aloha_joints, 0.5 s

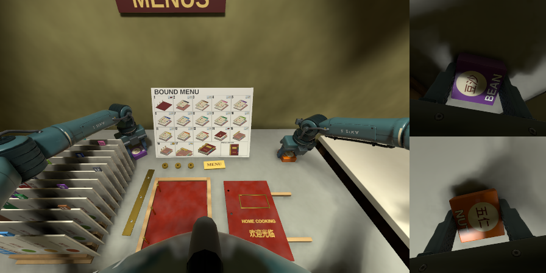R joints 92 49 -124 75 -85 48 -155, 561 -369 65, 22 0 -98, 2 -100 0, 57. L joints 73 35 -86 53 -97 78 -122, 582 308 64, -2 -2 -100, 64 -77 0, 57. Torso joints 444. Base. Head 0 42. Camera 113 0 579, 74 0 -67, 0 -100 0
[1.268, 0.604, -1.493, 0.931, -1.687, 1.360, -2.122, 0.52, 1.611, 0.848, -2.163, 1.301, -1.485, 0.839, -2.705, 0.52, 0.444, 0.000, 0.000, 0.000, 0.001, 0.732]

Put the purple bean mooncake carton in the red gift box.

[1.424, 0.668, -1.459, 1.057, -1.653, 1.544, -2.066, 0.50, 1.828, 0.968, -2.142, 1.560, -1.539, 1.031, -2.585, 0.50, 0.444, 0.000, 0.000, 0.000, 0.001, 0.732]
